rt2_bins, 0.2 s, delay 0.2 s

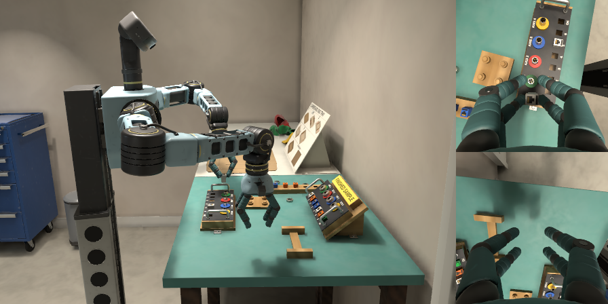R 364 -390 112, 0 0 -100, -99 11 0, 38, tips 18 -27 131, 19 27 131, -19 26 131, -19 -26 131. L 347 19 114, 0 -42 -91, -100 2 -1, 15, tips 19 16 131, 19 -15 131, -19 -17 131, -19 17 131. Base. Camera 115 -1324 561, 18 95 -26, 98 -19 -3

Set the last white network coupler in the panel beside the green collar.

0 128 128 128 128 128 128 169 128 128 128 128 128 128 128 128 128 128 128 128 123 128 121 128 128 124 220 128 128 128 128 128 128 128 129 128 128 128 128 128 128 128
